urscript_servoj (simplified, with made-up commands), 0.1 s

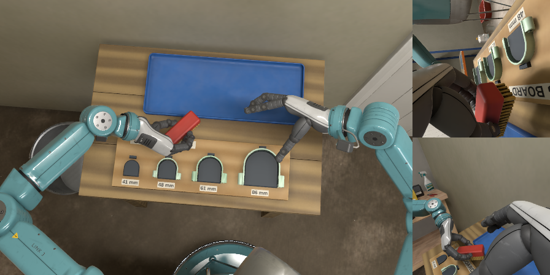R joints 58 30 -36 110 90 -67 40, 449 -6 261, -45 68 -57, 81 58 5, 96, tips 15 -12 123, 21 106 124, 4 106 125. L joints 68 63 -75 100 131 -52 -137, 480 185 82, 53 -50 -68, 67 74 -2, 30, tips 16 -23 124, 21 -68 125, 4 -68 125. Torso joints 264. Base. Camera 213 87 1221, 22 3 -98, 9 -100 -1
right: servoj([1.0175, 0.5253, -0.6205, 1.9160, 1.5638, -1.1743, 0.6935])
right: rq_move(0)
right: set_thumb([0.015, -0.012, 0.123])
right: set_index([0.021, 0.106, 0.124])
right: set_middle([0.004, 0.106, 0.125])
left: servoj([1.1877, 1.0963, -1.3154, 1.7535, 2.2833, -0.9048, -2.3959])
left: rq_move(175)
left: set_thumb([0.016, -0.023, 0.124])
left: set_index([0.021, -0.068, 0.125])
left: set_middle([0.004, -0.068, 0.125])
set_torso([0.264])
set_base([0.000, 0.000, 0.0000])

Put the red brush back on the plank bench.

left: servoj([1.1618, 1.1388, -1.2690, 1.6591, 2.3159, -0.9078, -2.4125])
left: rq_move(214)
left: set_thumb([0.018, -0.052, 0.114])
left: set_index([0.020, -0.049, 0.119])
left: set_middle([0.004, -0.058, 0.122])
set_base([0.000, 0.000, -0.0001])
